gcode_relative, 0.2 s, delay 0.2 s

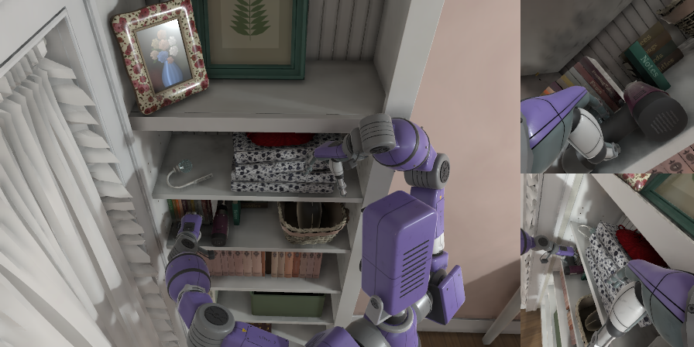R 286 -56 1587, 0 0 -100, 100 0 0, 96, tips 15 -12 123, 23 106 124, 6 106 125, -10 40 66. L 651 133 1221, 40 -27 -88, -62 63 -47, 36, tips 16 -22 124, 22 -72 125, 5 -73 125, -12 -77 121. Camera -147 557 2285, 55 -50 -68, -68 -73 -1

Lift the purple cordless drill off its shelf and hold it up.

T2 G91 G1 X-0.6 Y0.7 Z5.3 A2.6 B-2.3 C0.0 S20.8
